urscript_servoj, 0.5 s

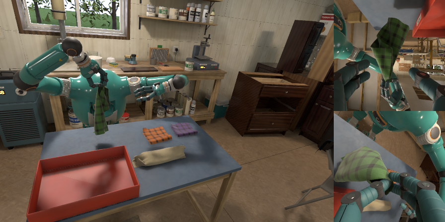R joints 141 55 -57 77 143 -104 -46, 418 -24 355, -37 47 -80, -43 68 60, 0, tips 0 -6 143, 12 6 145, -12 7 145. L joints 109 96 -57 103 -12 70 23, 448 154 287, -14 -93 -34, 99 -15 1, 67, tips 0 43 145, 12 -42 146, -12 -42 146. Torso joints 320. Base. Camera 1330 -113 689, -79 40 -46, 40 91 11
servoj([2.4536, 0.9566, -0.9932, 1.3391, 2.4902, -1.8147, -0.8029]) # right
rq_move(255) # right
set_thumb([0.000, -0.006, 0.143]) # right
set_index([0.012, 0.006, 0.145]) # right
set_middle([-0.012, 0.007, 0.145]) # right
servoj([1.9019, 1.6826, -0.9924, 1.7990, -0.2106, 1.2134, 0.4036]) # left
rq_move(119) # left
set_thumb([0.000, 0.043, 0.145]) # left
set_index([0.012, -0.042, 0.146]) # left
set_middle([-0.012, -0.042, 0.146]) # left
set_torso([0.320])
set_base([0.000, 0.000, 0.0000])

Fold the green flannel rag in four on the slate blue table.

servoj([2.5293, 0.9197, -0.9634, 1.3782, 2.3029, -1.8824, -0.9998]) # right
set_thumb([0.000, 0.010, 0.134]) # right
set_index([0.012, -0.007, 0.138]) # right
set_middle([-0.012, -0.006, 0.139]) # right
set_middle([-0.012, -0.042, 0.147]) # left
